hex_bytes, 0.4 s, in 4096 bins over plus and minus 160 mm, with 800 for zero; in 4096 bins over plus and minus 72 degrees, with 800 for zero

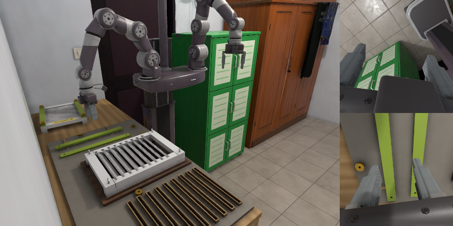R -415 433 994, 1 100 -1, 68 -1 -73, 50. L 354 237 1214, 0 100 0, -99 0 16, 94. Base. Camera 592, -1 39 92, 100 2 0

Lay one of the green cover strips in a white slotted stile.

7796CD7CD7FE8098A87757FF8067FE800800800000800800800
